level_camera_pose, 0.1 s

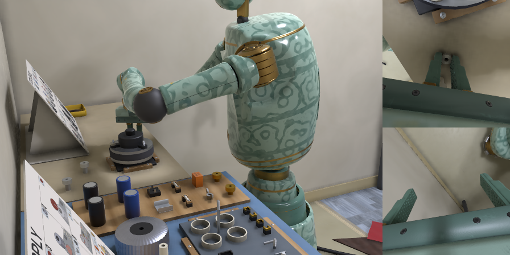R 241 576 1898, 2 100 1, 0 1 -100, 110. L -204 494 1318, 1 100 0, -99 1 14, 17. Base. Camera 1328, -1 32 95, 100 3 0
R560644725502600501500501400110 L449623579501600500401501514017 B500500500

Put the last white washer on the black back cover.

L449623579501600500401501514000
